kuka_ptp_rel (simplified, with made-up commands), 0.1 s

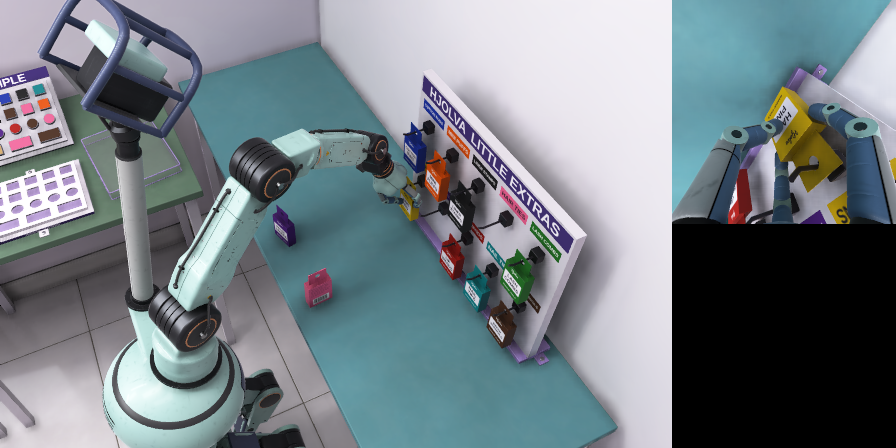R joints -19 24 88 -20 35 33, 598 168 937, 43 -1 -90, 90 -1 43, 46, tips 0 -10 147, 38 18 148, -38 18 148. Torso joints 185. Base. Camera -35 -839 2231, 26 59 -76, 91 -42 -2

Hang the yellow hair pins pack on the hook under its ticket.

GRIP(49.2)
SET_index({index_x 25.4, index_y 8.9, index_z 2.5})
SET_middle({middle_x -25.3, middle_y 8.7, middle_z 2.3})
